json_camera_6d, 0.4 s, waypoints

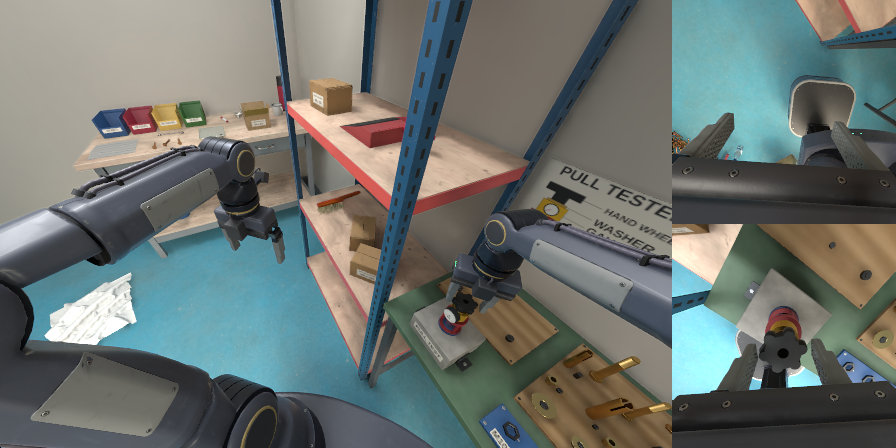R 300 177 534, 1 74 67, 91 27 -31, 60. L -180 61 533, 0 75 66, 95 21 -24, 110. Base. Camera 666, 0 -75 -66
{"right": {"position": [0.300, 0.177, 0.534], "rotation": [0.414, -0.610, 0.676, 0.910, 0.272, -0.312], "gripper": 0.060}, "left": {"position": [-0.180, 0.061, 0.533], "rotation": [0.325, -0.626, 0.709, 0.946, 0.215, -0.244], "gripper": 0.110}, "base": [0.000, 0.000, 0.000]}

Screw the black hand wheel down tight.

{"right": {"position": [0.300, 0.177, 0.535], "rotation": [-0.481, -0.585, 0.653, 0.877, -0.321, 0.358], "gripper": 0.060}, "left": {"position": [-0.180, 0.061, 0.533], "rotation": [0.325, -0.627, 0.708, 0.946, 0.215, -0.244], "gripper": 0.110}, "base": [0.000, 0.000, 0.000]}
